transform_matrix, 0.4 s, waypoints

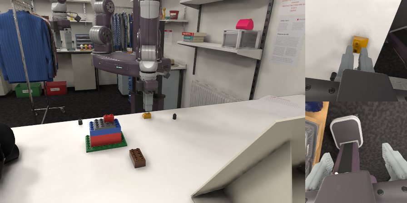R 305 -171 269, 0 0 -100, 0 -100 0, 94. L 230 334 50, 0 0 -100, -50 -86 0, 14. Base. Camera 827 844 364, -73 -59 -34, -64 77 3
right matrix: 1.000 0.000 -0.001 0.305 0.000 -1.000 0.000 -0.171 -0.001 0.000 -1.000 0.269; gripper: 0.094
left matrix: 0.865 -0.502 -0.001 0.230 -0.502 -0.865 0.000 0.334 -0.001 0.001 -1.000 0.050; gripper: 0.014
base: 0.000 0.000 0.000

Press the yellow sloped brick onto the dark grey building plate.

right matrix: 1.000 0.000 -0.001 0.305 0.000 -1.000 0.000 -0.171 -0.001 0.000 -1.000 0.270
left matrix: 0.863 -0.506 0.000 0.231 -0.506 -0.863 0.002 0.333 -0.001 -0.001 -1.000 0.032
